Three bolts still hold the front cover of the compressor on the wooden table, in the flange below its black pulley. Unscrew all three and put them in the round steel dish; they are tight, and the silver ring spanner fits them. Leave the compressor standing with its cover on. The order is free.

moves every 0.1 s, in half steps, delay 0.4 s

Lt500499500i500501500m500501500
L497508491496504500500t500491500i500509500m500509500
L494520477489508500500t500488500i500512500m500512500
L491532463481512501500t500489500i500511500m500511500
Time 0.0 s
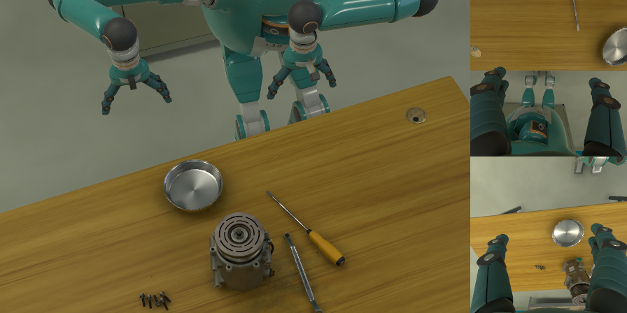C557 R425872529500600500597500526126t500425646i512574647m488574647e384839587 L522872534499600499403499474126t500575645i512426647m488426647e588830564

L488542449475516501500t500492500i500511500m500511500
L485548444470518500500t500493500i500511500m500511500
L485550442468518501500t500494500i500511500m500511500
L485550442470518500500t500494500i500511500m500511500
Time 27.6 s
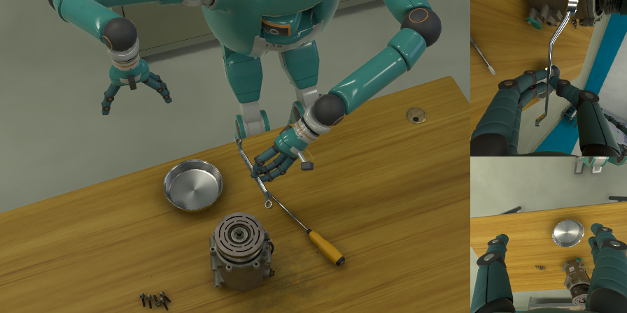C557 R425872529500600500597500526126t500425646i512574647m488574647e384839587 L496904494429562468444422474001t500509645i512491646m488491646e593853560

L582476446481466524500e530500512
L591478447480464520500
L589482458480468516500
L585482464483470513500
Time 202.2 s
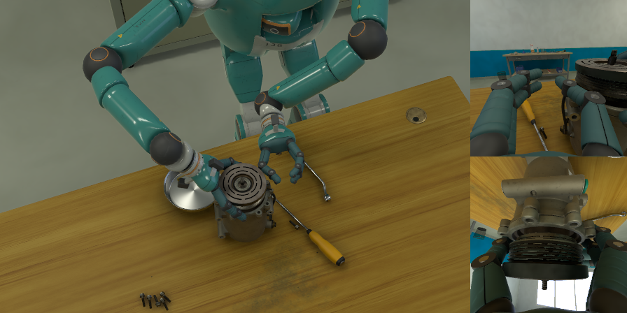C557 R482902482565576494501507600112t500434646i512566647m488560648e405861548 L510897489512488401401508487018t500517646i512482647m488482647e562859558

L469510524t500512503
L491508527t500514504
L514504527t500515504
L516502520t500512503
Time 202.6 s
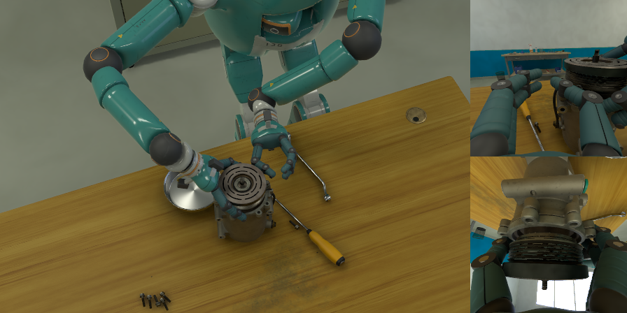C557 R482902482565576495500507600112t500434646i512566647m488560648e405862548 L505897493512488401401508487012t500511643i512482647m488482647e558860558

Lt500503501
Lt500496499
Lt500493499
L507498495499500498500
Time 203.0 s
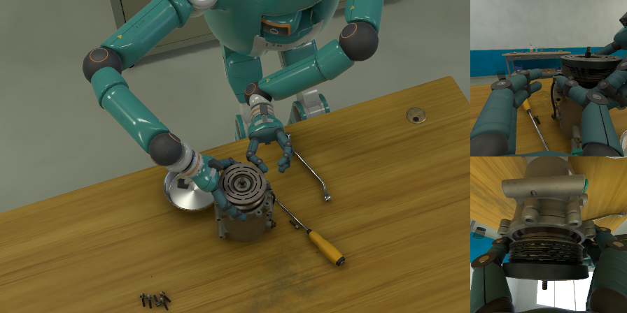C557 R482902482565575495500507600112t500434646i512566647m488560648e405862548 L504898498512488401401508487025t500524646i512482647m488482647e557860559

L531490469497500497500t500497499
L551484443494502496500
L528488449
L491496471
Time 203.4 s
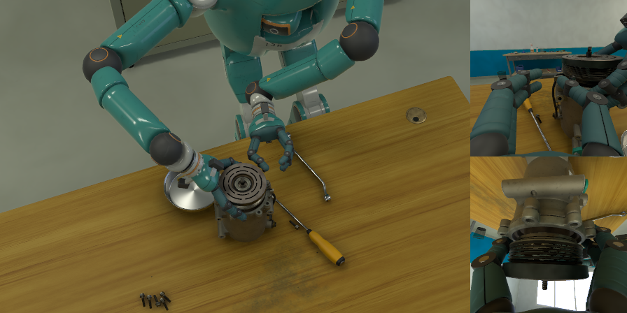C557 R482902482565575494501507600112t500434646i512566647m488560648e405861548 L505898499513488402401508486022t500521646i512482647m488482647e557860559

L475502496
L474504510
L468506518
L464510524t500506502
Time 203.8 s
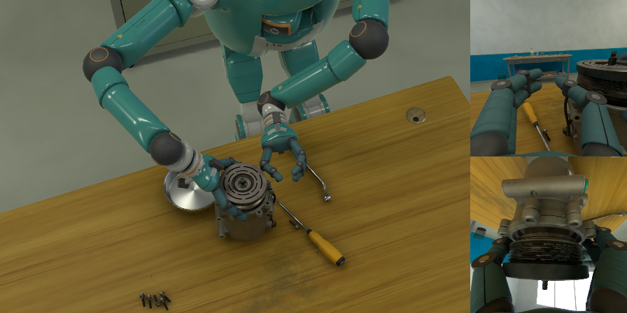C557 R482902482565575494501507600112t500434646i512566647m488560648e405861548 L511896489512485402401510487020t500519645i512482647m488482647e562858558

L464510524t500508502
L470512524t500510503
L493510528t500512503
L519504523t500512503
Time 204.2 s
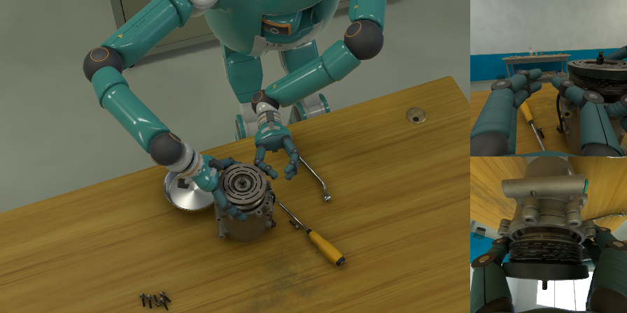C557 R482902482565575495500507600112t500434646i512566647m488560648e405862548 L506896492511485402401510488014t500513644i512482647m488482647e559859558

L544492486t500510502
L555484447t500500499
L528490449t500496499
L491498471t500494499
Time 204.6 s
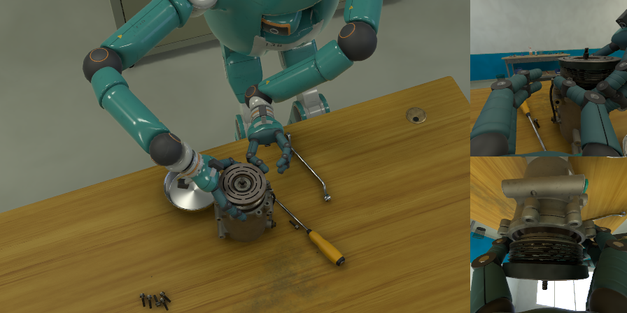C557 R482902482566575495500507600112t500434646i512566647m488560648e405862548 L504898497511486402401510488021t500520646i512482647m488482647e556861559

L473502497
L474504510
L470506517
L464508524t500506501
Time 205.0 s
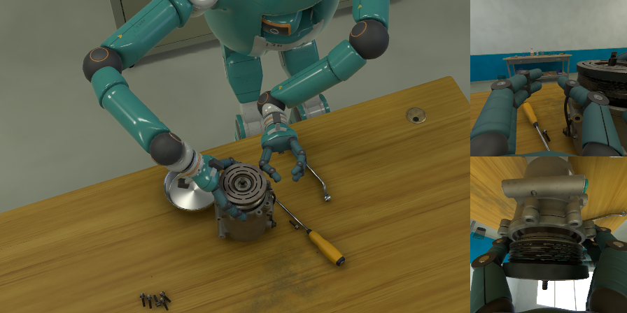C557 R482902482565575495501507600112t500434646i512566647m488560648e405861548 L511896489512485402401510487023t500522646i512482647m488482647e562858558

L465508526t500508502
L470510524t500510502
L493508526t500512503
L515504529t500512503
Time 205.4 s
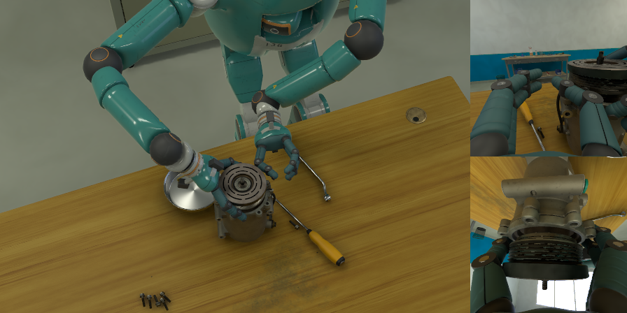C557 R482902482565576495500507600112t500434646i512566647m488560648e405862548 L507896492511485402401510488014t500513644i512482647m488482647e559859558

L516500520t500510502
L509500507t500501500
Lt500496499
L501500502
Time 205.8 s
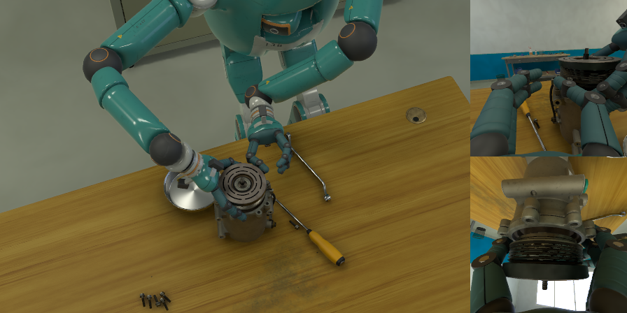C557 R482902482566575495500507600112t500434646i512566647m488560648e405862548 L504898497511486402401510488021t500520645i512482647m488482647e556861559

hold
Lt500498500
hold
hold
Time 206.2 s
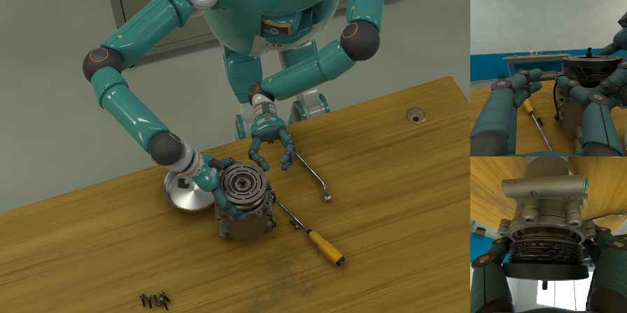C557 R482902482566575495500507600112t500434646i512566647m488560648e405862548 L505898499511485402401510487023t500522646i512482647m488482647e558860558

L501500502
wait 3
L529490468
L550482439
L530486444
L491496471
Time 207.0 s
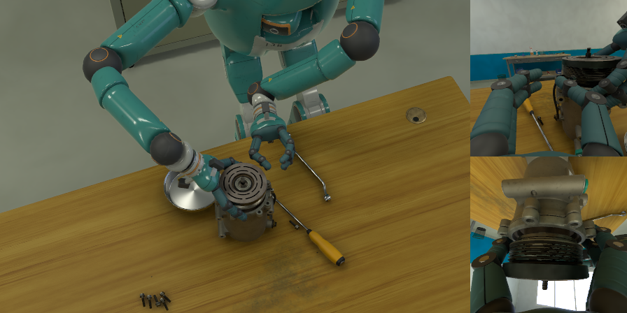C557 R482902482566575495501507600112t500434646i512566647m488560648e405862548 L505898499512485402401510487021t500519646i512482647m488482647e557860558

L475502496
L474506512
L470508517
L466510523t500505501
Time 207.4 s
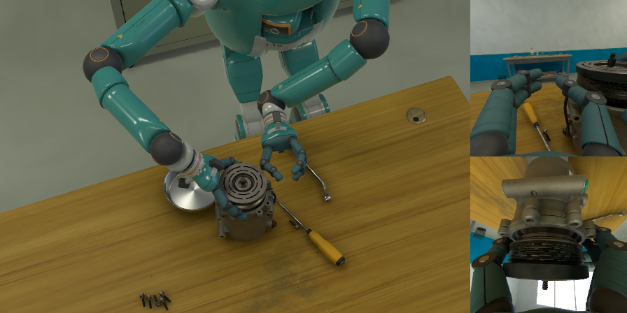C557 R482902482565575495501507600112t500435646i512566647m488560648e405861548 L511895489512485402401510487021t500519646i512482647m488482647e563858558

L467510525t500508502
L472510523t500509502
L493510528t500511502
L515506529t500511502
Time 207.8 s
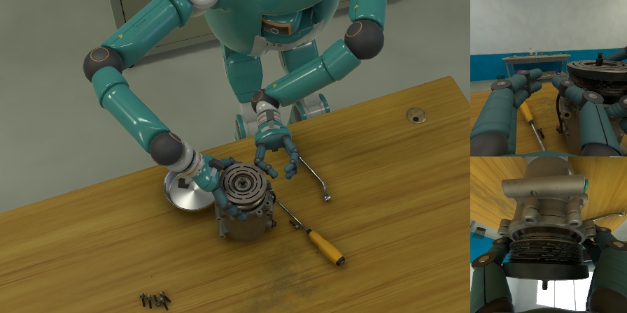C557 R482902482565575495500507600112t500434646i512566647m488560648e405862548 L507896492511485402401510488015t500513644i512482647m488482647e560859558

L518502519t500509502
Lt500499500
Lt500496500
Lt500495499
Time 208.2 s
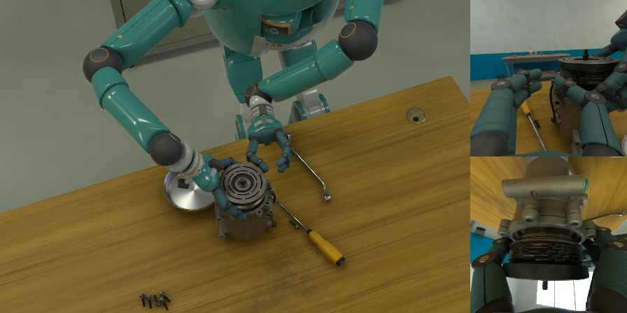C557 R482902482566575495500507600112t500435646i512566647m488560648e405862548 L504897498511486402401510488021t500520645i512482647m488482647e556860559

L507498495
L529492468
L547486442
L525488448
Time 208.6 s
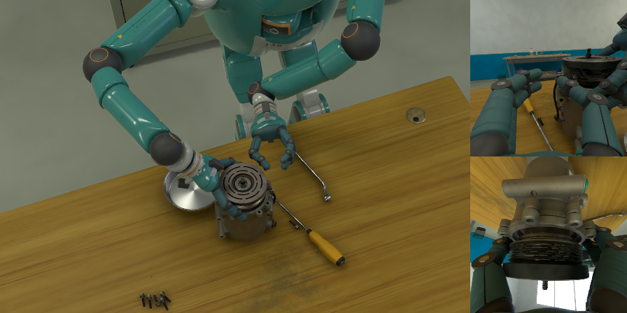C557 R482902482566575495500507600112t500435646i512566647m488560648e405862548 L505897499511485402401510487022t500521646i512482647m488482647e558860558

L491496471
L475502496
L476504511
L471508519
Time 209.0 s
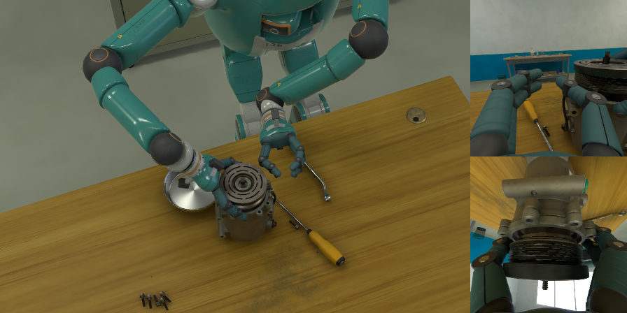C557 R482902482565575495500507600112t500435646i512566647m488560648e405862548 L512895491512485402401510486021t500520645i512482647m488482647e562858558

L466510523t500505501
L467510525t500506502
L473508525t500508502
L493506528t500510503
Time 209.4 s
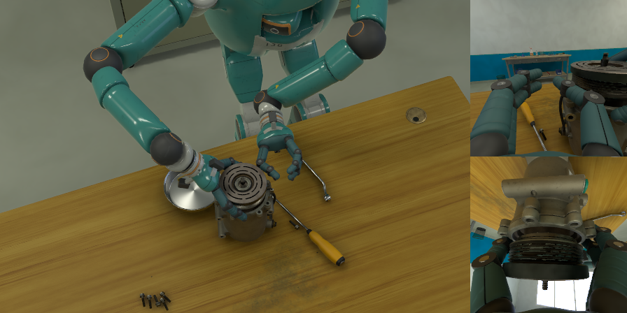C557 R482902482565575495500507600112t500435646i512566647m488560648e405862548 L508895491511485402401510487016t500515644i512482647m488482647e561859558

L514502527
L517500517t500507502
Lt500499500
Lt500497499
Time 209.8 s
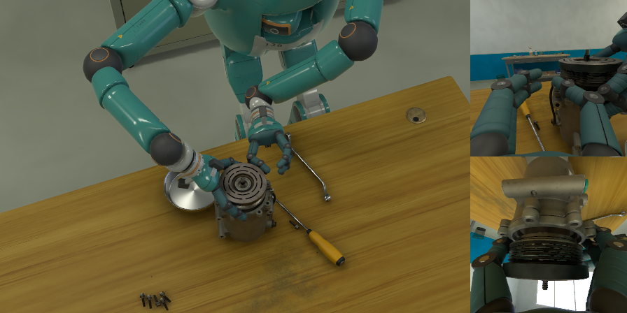C557 R482902482565575495500507600112t500435646i512566647m488560648e405862548 L503897496511485402401510487016t500515644i512482647m488482647e556860559

L501500502t500496499
L505498496
L529492468
L547486442
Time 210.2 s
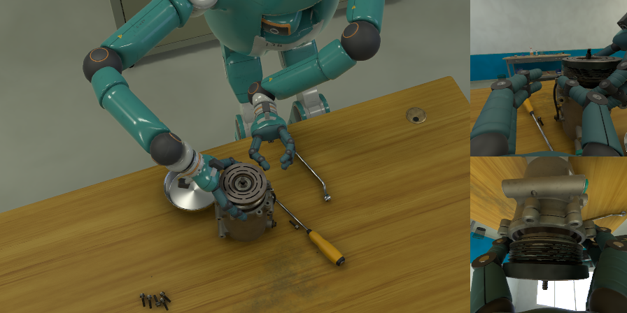C557 R482902482566575495500507600112t500435646i512566647m488560648e405862548 L505897499511485402401510487024t500523647i512482647m488482647e558860558

L527490447
L491496471500500500500
L473502497
L474504512
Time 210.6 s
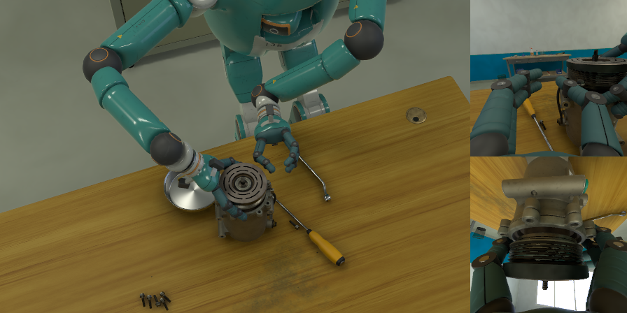C557 R482902482566575495500507600112t500435646i512566647m488560648e405862548 L509896494512485402401510487021t500520646i512482647m488482647e560859558

L470506517
L467508521t500505501
L466510523t500507501
L471510526t500509502e470504507
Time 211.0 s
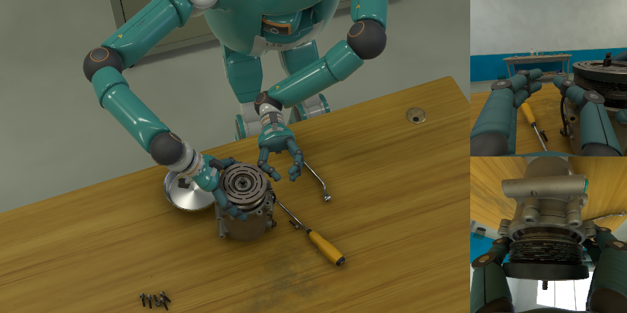C557 R482902482565576495500507600112t500434646i512566647m488560648e405862548 L509895490511485402401510487017t500516645i512482647m488482647e561859558

L493508528t500511503
L515502529t500511503
L518500519t500509502
Lt500500499
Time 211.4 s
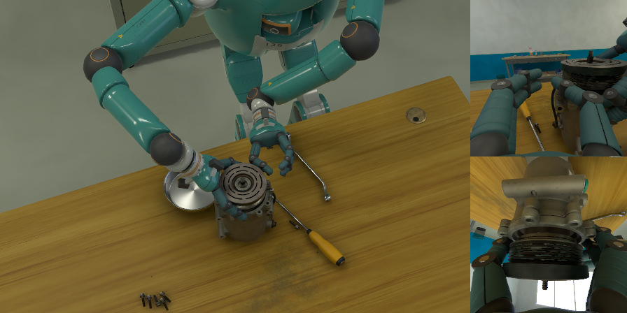C557 R482902482565575495500507600112t500435646i512566647m488560648e405862548 L504897495511485402401510487014t500513644i512482647m488482647e557860558

Lt500496499
hold
L502500499
L504500494503506501500
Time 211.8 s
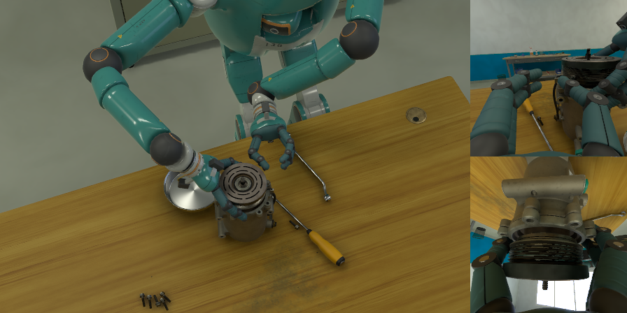C557 R482902482566575495500507600112t500435646i512566647m488560648e405862548 L505897499511485402401510487026t500524647i512482647m488482647e557859559

L507500485504516500500t500499500
L511498477505524502500
L513498472506528504500
L514498469508532504500
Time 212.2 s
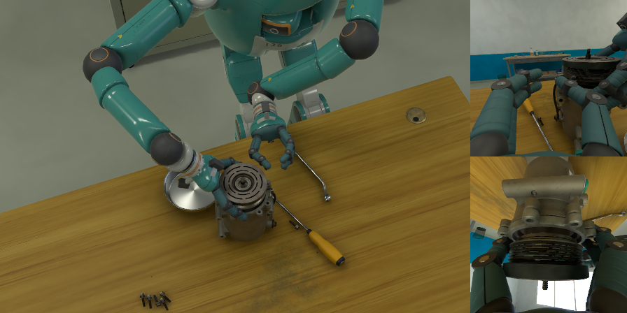C557 R482902482566575495500507600112t500435646i512566647m488560648e405862548 L505897499511486402401510487021t500520646i512482647m488482647e557859559

Rt500531502i500485503m500478501 L514498469508532504500
L514498469508532504500
L514498469510532503500
L513498467510532503500
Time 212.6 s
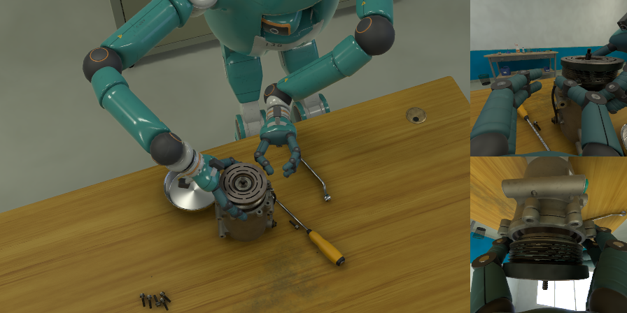C557 R482902482566575495500507600112t500435646i512566647m488560648e405861548 L507897493493490401401508506020t500519646i512482647m488482647e566855558

L512498468508532504500
L509498467508532504500
L502498465508528504500
L487500471505518502500
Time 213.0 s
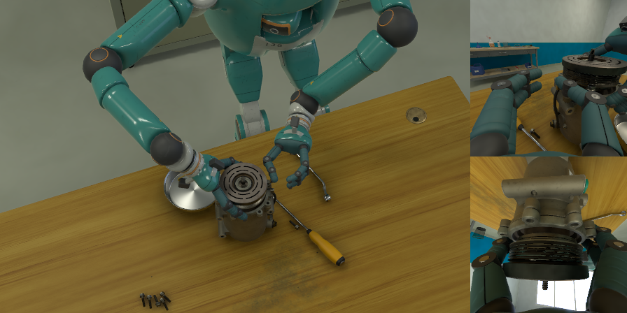C557 R482902482566575495500507600112t500435646i512566647m488560648e405862548 L509897487470496405405505530020t500519646i512482647m488482647e578849558

L473502478
L477502489
hold
hold
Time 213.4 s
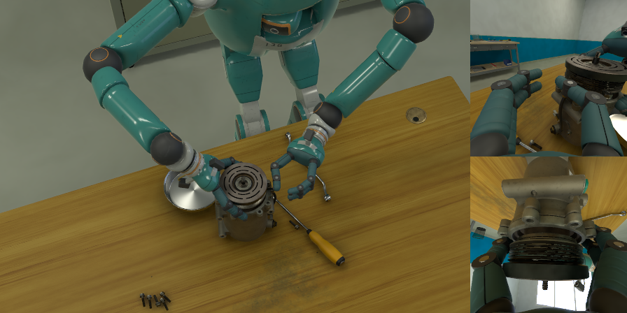C557 R482902482566575495500507600112t500435646i512566647m488560648e405862548 L510897479450499413413501550020t500519646i512482647m488482647e587848559

hold
hold
L500502500
L502506499
L500510500
